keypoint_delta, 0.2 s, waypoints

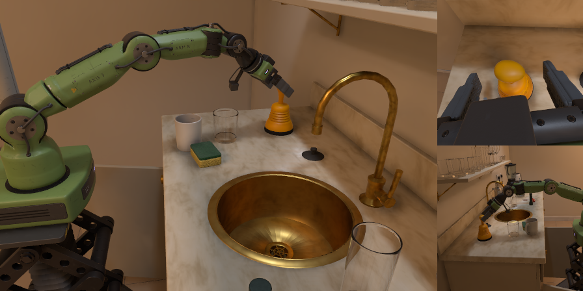R 190 315 1044, 69 66 32, 42 0 -91, 94. Camera 468, 0 45 89, 100 1 0

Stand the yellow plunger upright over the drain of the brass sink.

R510507504515494479494494524
